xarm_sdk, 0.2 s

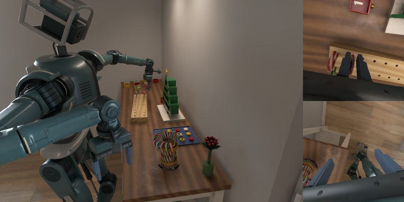R 302 -344 240, 0 0 -100, -77 -64 0, 96. L 335 691 130, -4 -1 -100, 9 -100 0, 15. Base. Camera 458 -819 679, -6 91 -40, 100 6 -3
right.set_servo_cartesian([301.6, -344.3, 240.2, -179.8, -0.1, -50.1])
right.set_gripper_position(742)
left.set_servo_cartesian([334.7, 690.7, 130.1, 179.8, 2.2, 5.2])
left.set_gripper_position(117)
base.move(0.0, 0.0, 0.0)

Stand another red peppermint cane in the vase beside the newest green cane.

right.set_servo_cartesian([301.5, -344.5, 239.9, -179.7, -0.2, -50.1])
left.set_servo_cartesian([334.5, 690.7, 129.9, 179.9, 2.2, 5.2])
left.set_gripper_position(61)
